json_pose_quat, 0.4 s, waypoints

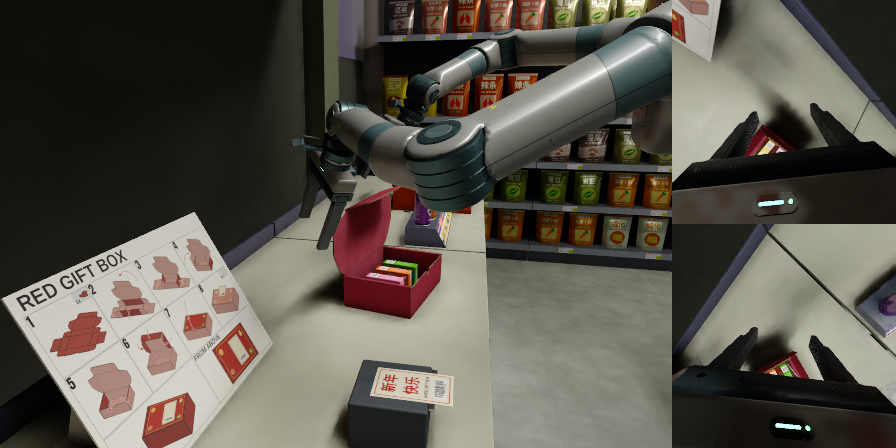R 708 -190 245, 40 10 -91, -63 -69 -35, 96. L 733 184 198, 40 -19 -90, 68 -59 43, 96. Base. Camera 260 1131 499, 39 -88 -27, -92 -40 -1
{"right": {"position": [0.708, -0.190, 0.245], "rotation": [0.124, -0.902, 0.375, -0.172], "gripper": 0.096}, "left": {"position": [0.733, 0.184, 0.198], "rotation": [0.176, 0.881, 0.417, 0.142], "gripper": 0.096}, "base": [0.000, 0.000, 0.000]}

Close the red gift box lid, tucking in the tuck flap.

{"right": {"position": [0.728, -0.164, 0.198], "rotation": [0.128, -0.859, 0.461, -0.181]}, "left": {"position": [0.743, 0.179, 0.198], "rotation": [0.136, 0.877, 0.426, 0.175]}}
